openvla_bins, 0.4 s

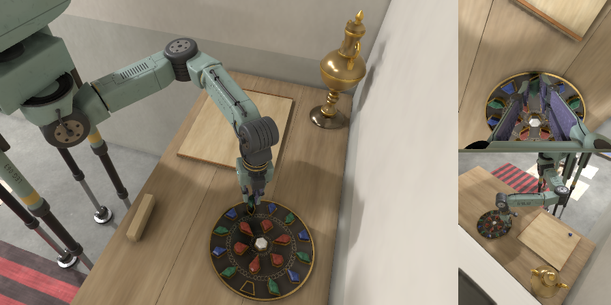R 62 120 865, -1 65 76, 98 -14 13, 17. Base. Camera 794, 0 -65 -76

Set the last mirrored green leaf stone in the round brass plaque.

128 135 131 128 128 128 0 128 128 128
